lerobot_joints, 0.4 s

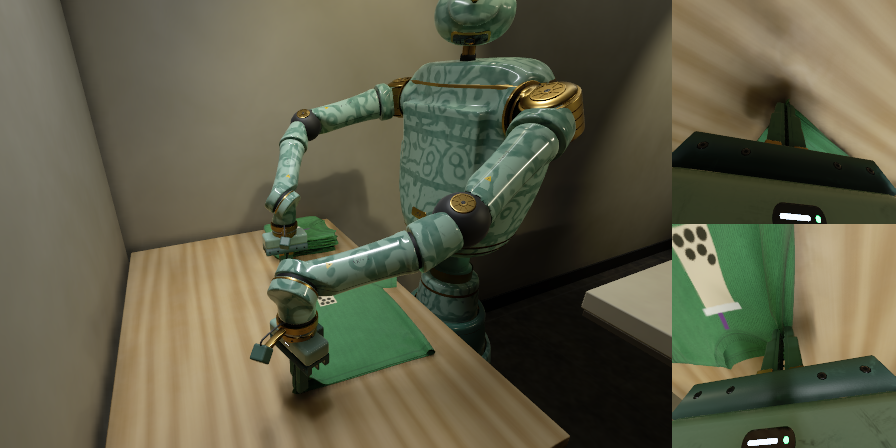R joints 83 18 -116 75 -113 68 -44, 492 -114 37, 1 1 -100, 100 -7 1, 4. L joints 64 18 -68 38 89 -88 -120, 588 249 31, 1 0 -100, 28 -96 0, 2. Torso joints 392. Base. Camera 741 714 560, -40 -82 -40, -90 43 0
{"right_j1.pos": 82.9, "right_j2.pos": 18.3, "right_j3.pos": -116.2, "right_j4.pos": 75.2, "right_j5.pos": -113.1, "right_j6.pos": 68.0, "right_j7.pos": -44.0, "right_grip.pos": 4, "left_j1.pos": 64.4, "left_j2.pos": 17.8, "left_j3.pos": -68.0, "left_j4.pos": 38.2, "left_j5.pos": 88.8, "left_j6.pos": -88.4, "left_j7.pos": -119.6, "left_grip.pos": 2, "t1.pos": 392.4, "forward.pos": 0.0, "left.pos": 0.0, "turn_left.pos": 0.0}

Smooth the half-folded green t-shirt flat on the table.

{"right_j1.pos": 82.9, "right_j2.pos": 18.3, "right_j3.pos": -116.2, "right_j4.pos": 75.2, "right_j5.pos": -113.1, "right_j6.pos": 68.0, "right_j7.pos": -44.0, "right_grip.pos": 0, "left_j1.pos": 64.3, "left_j2.pos": 17.7, "left_j3.pos": -68.0, "left_j4.pos": 38.2, "left_j5.pos": 88.7, "left_j6.pos": -88.3, "left_j7.pos": -119.5, "left_grip.pos": 16, "t1.pos": 392.4, "forward.pos": -0.1, "left.pos": 0.1, "turn_left.pos": 0.0}
